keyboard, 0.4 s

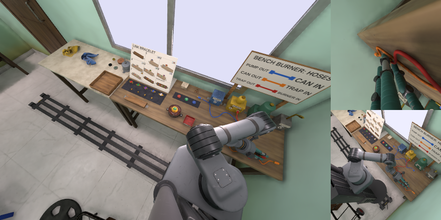R 650 847 106, 86 42 -28, -40 91 13, 28. Base. Head 28 62. Camera 870, 0 88 47, 100 0 0

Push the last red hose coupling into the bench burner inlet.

> d1 r1 x28
